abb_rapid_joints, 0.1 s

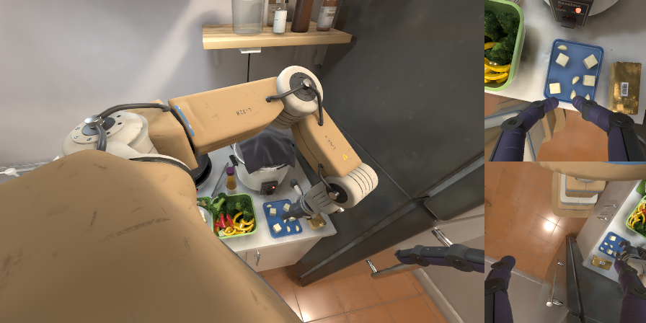R joints 156 7 -113 114 -46 54 115, 260 -85 473, 0 0 -100, 0 100 0, 126, tips 0 -74 146, 0 74 147. L joints 93 1 -124 94 -71 -1 -10, 353 180 142, 5 27 -96, 98 -21 -1, 17, tips 0 17 146, 0 -16 146. Torso joints 694. Base. Head 54 47. Camera 62 65 704, 39 56 -73, 81 -58 0
T_ROB_R: MoveAbsJ [156.1,7.4,-112.8,114.1,-45.7,53.8,115.5], vmax, fine, tool0;
T_ROB_R: g_MoveTo 126.1;
T_ROB_R: Set_thumb [0.0,-74.4,146.1];
T_ROB_R: Set_index [0.0,73.7,146.7];
T_ROB_L: MoveAbsJ [93.4,1.0,-124.2,94.1,-71.5,-1.4,-10.0], vmax, fine, tool0;
T_ROB_L: g_MoveTo 16.9;
T_ROB_L: Set_thumb [0.0,17.2,145.9];
T_ROB_L: Set_index [0.0,-16.3,146.3];
Set_torso [694.3];
Set_base [0.0,0.0,0.0];
Set_head [54.4,47.0];

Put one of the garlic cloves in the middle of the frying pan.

T_ROB_R: MoveAbsJ [156.1,7.4,-112.7,114.1,-45.7,53.8,115.5], vmax, fine, tool0;
T_ROB_R: Set_index [0.0,73.6,146.8];
T_ROB_L: MoveAbsJ [88.8,-2.7,-127.4,86.2,-67.9,-3.7,-16.9], vmax, fine, tool0;
T_ROB_L: g_MoveTo 18.3;
T_ROB_L: Set_thumb [0.0,17.7,145.9];
T_ROB_L: Set_index [0.0,-16.5,146.3];
Set_head [54.4,46.9];
